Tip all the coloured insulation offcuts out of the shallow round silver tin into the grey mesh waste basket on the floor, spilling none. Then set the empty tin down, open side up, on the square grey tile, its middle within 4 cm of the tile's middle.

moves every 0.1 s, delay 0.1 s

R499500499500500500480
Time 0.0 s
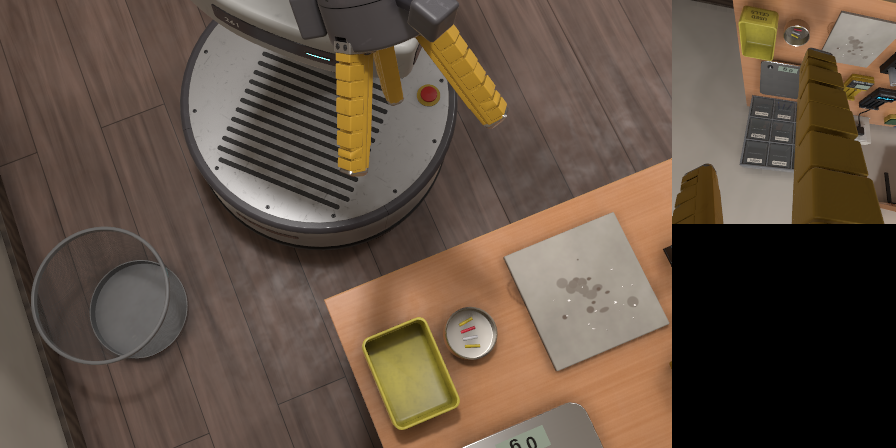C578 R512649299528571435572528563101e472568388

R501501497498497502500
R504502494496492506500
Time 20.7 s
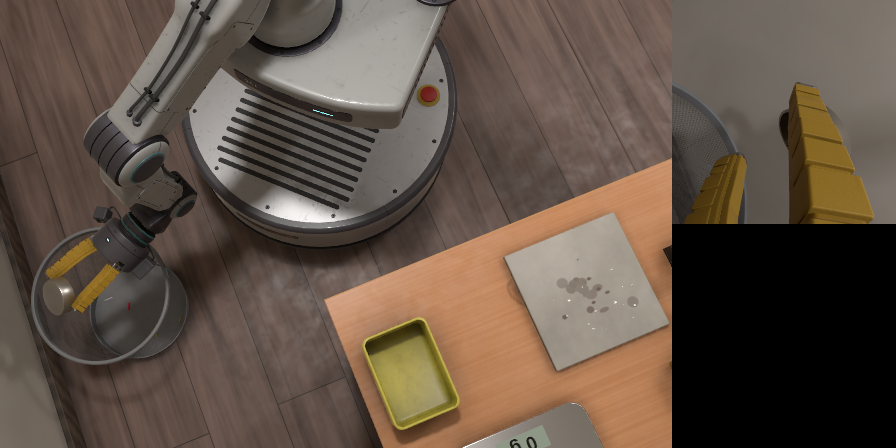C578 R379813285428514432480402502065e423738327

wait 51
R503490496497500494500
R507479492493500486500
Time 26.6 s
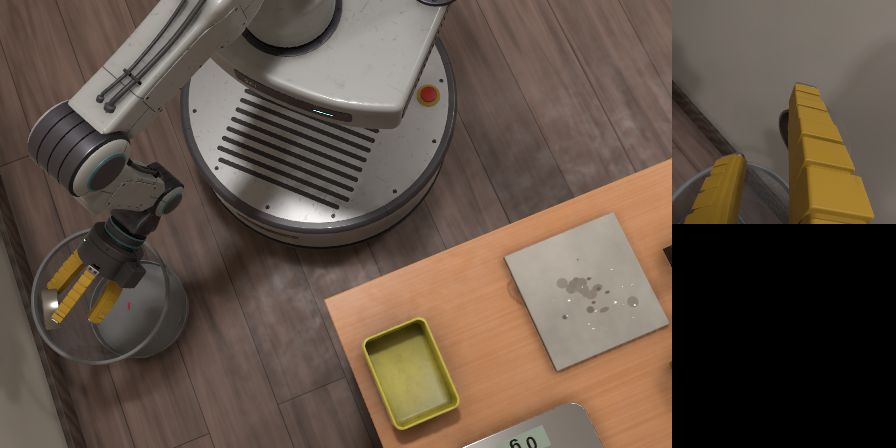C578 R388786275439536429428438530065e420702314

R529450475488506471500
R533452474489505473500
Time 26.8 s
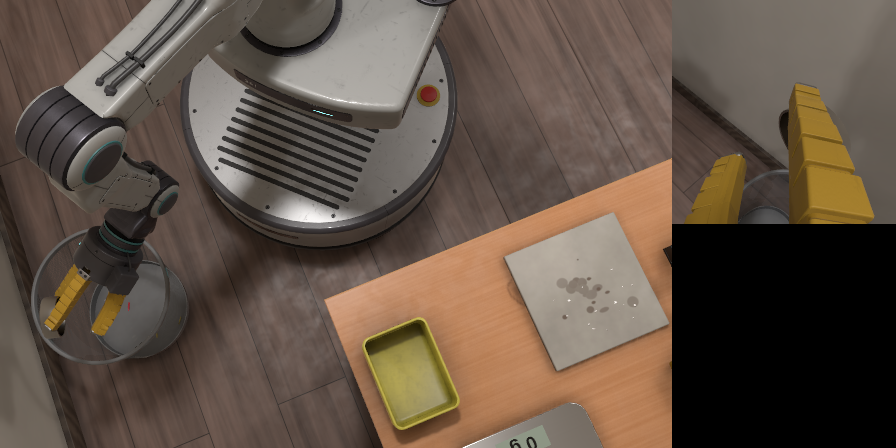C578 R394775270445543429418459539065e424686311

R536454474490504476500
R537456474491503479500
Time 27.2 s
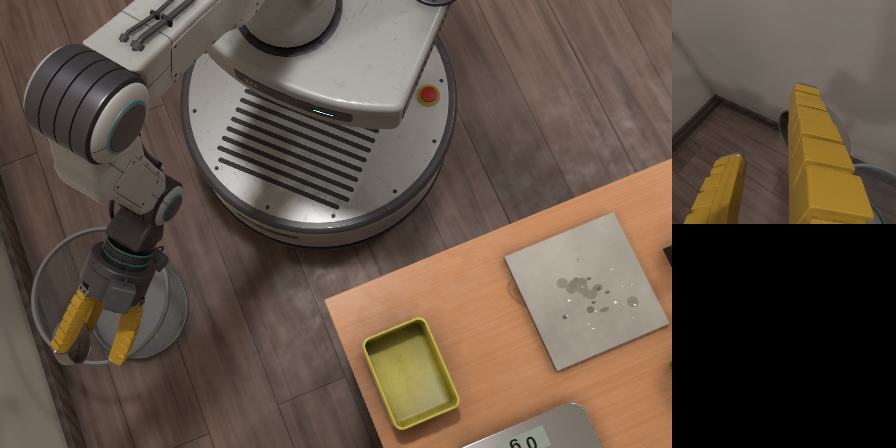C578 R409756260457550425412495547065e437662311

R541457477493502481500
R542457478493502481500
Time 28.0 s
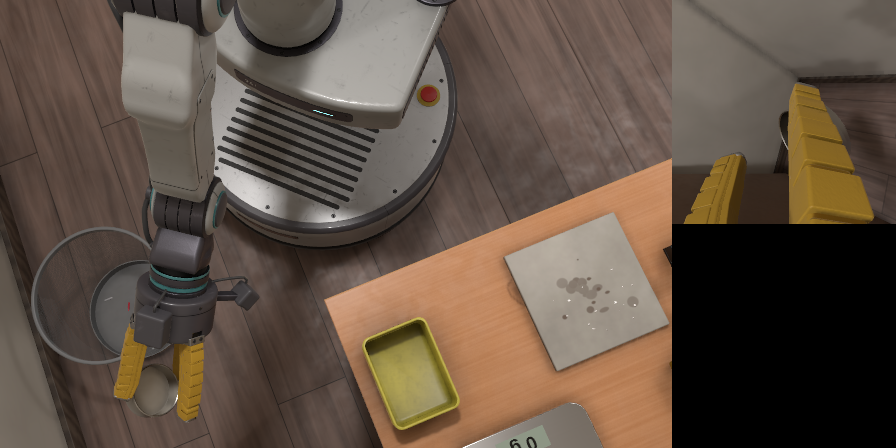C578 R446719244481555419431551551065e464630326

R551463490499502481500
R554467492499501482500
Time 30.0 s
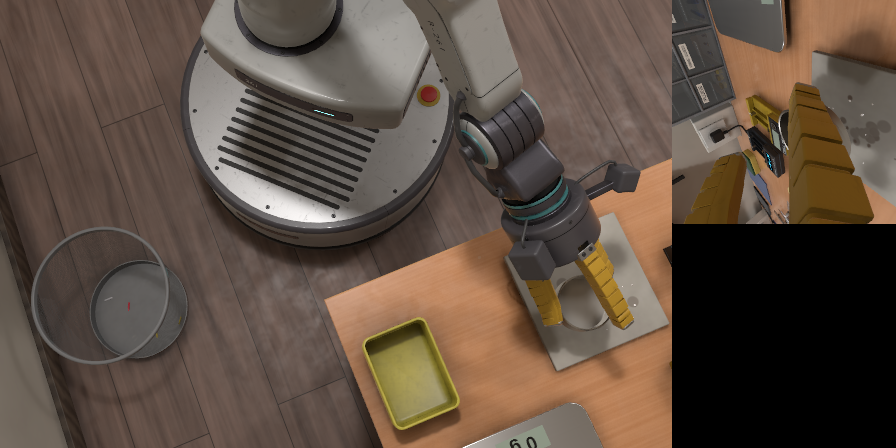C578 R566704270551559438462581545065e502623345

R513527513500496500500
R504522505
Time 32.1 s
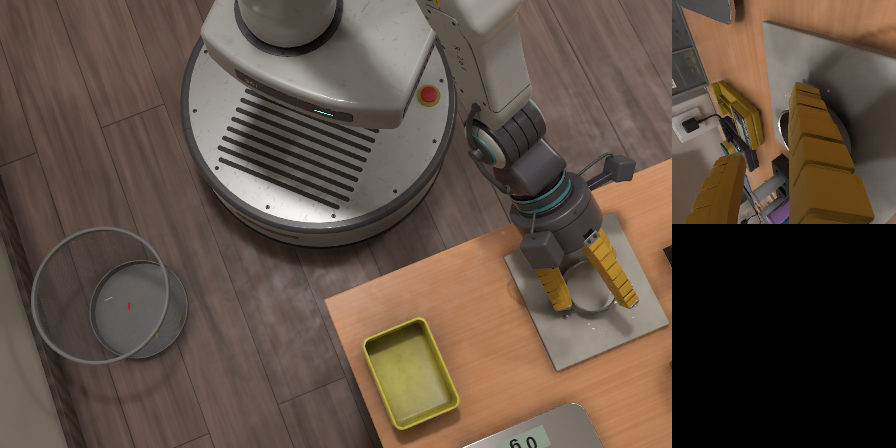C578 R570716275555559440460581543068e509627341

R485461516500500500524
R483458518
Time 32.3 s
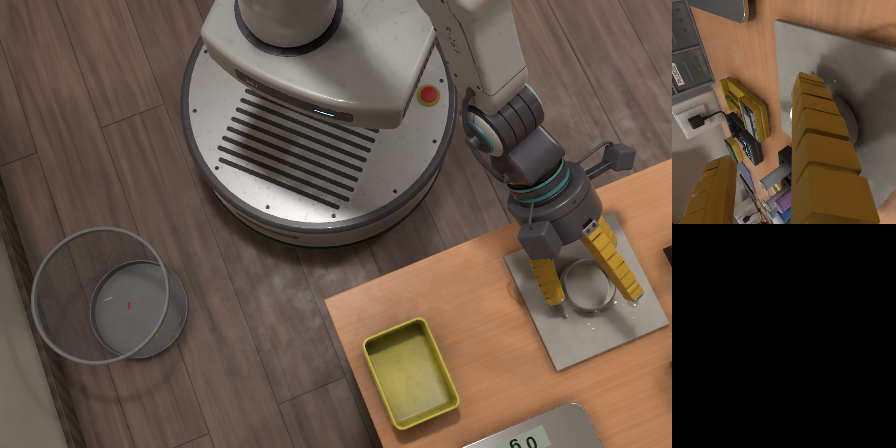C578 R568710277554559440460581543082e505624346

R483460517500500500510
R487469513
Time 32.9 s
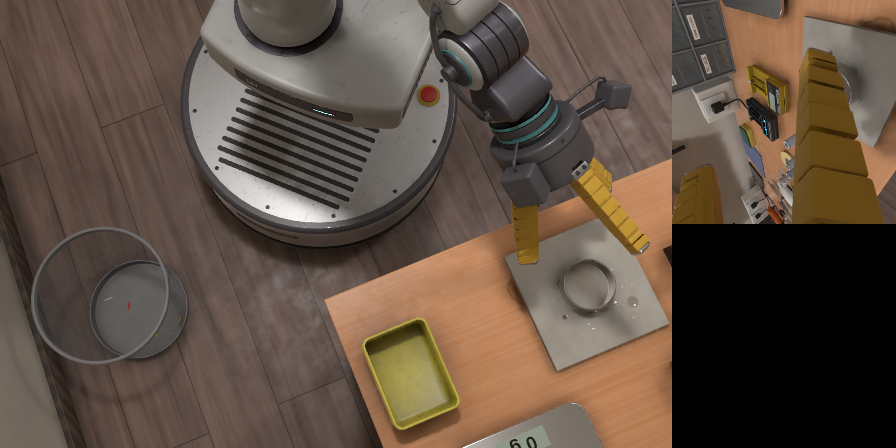C578 R561691286555559440460581543101e492615361

hold
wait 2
R498499499
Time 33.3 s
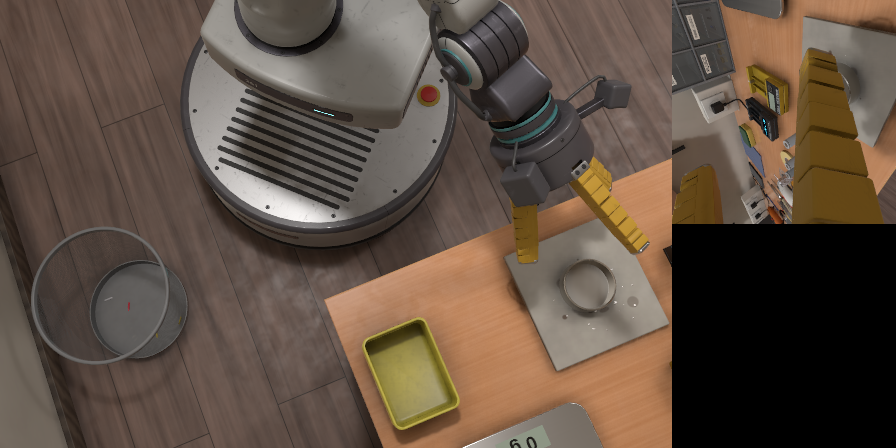C578 R561691286555559440460581543101e491615361

hold
hold
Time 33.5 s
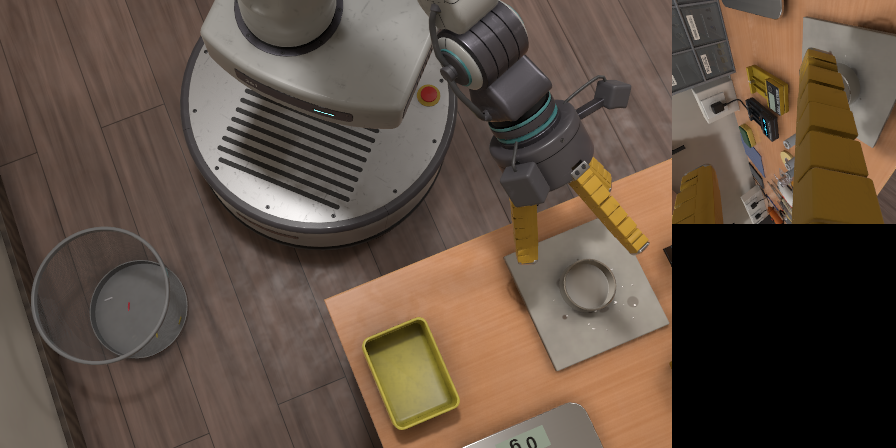C578 R561691285554559440460581543101e491615361

hold
hold
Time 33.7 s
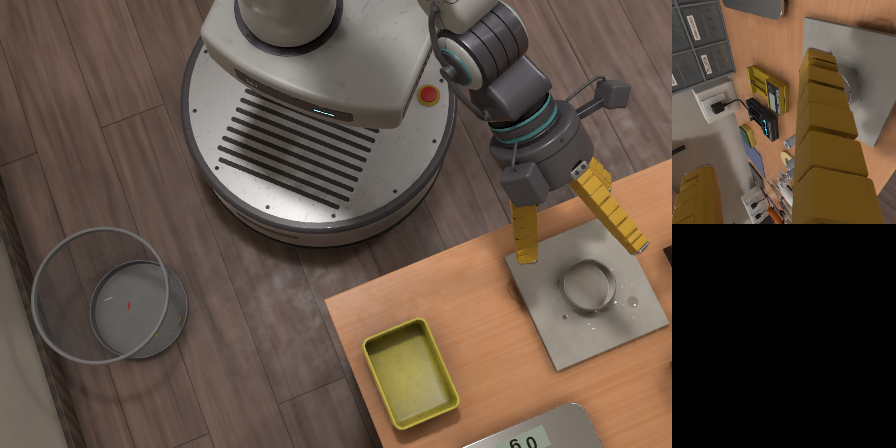C578 R561691285554559440460581543101e491615361

hold
hold
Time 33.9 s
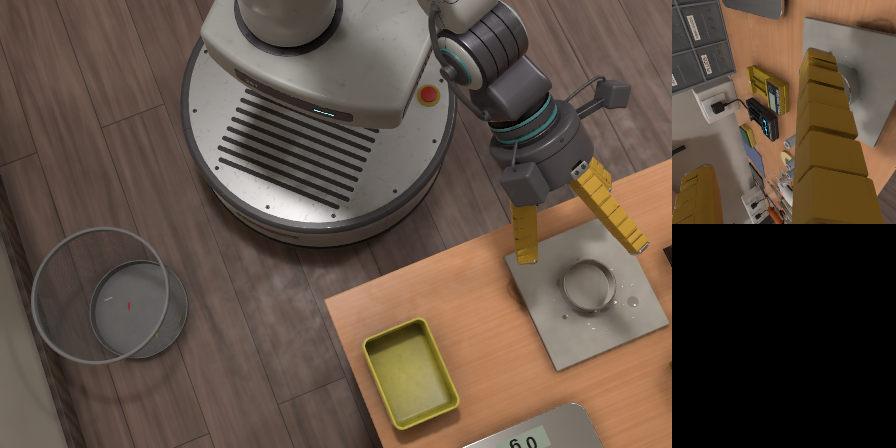C578 R561691285554559440460581543101e491615361

hold
hold
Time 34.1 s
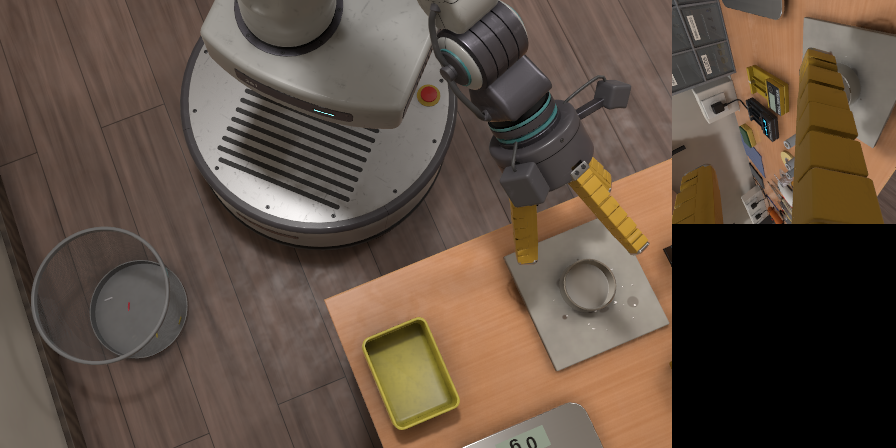C578 R561691285554559440460581543101e491615361

hold
hold
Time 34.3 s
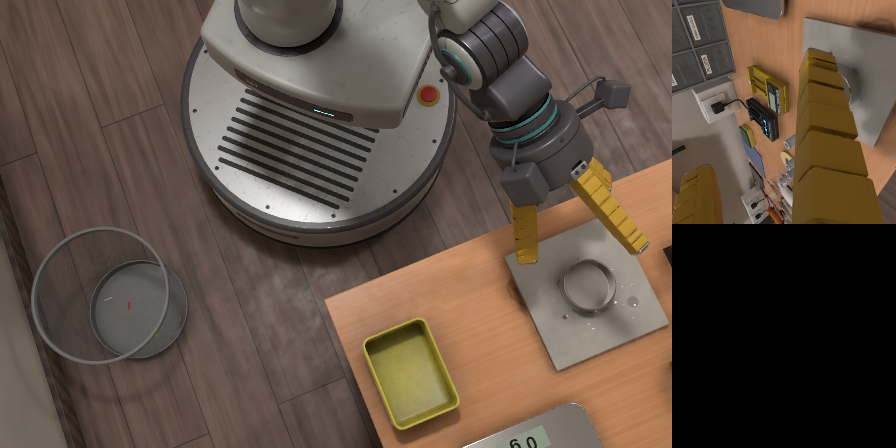C578 R561691285554559440460581543101e491615361

done
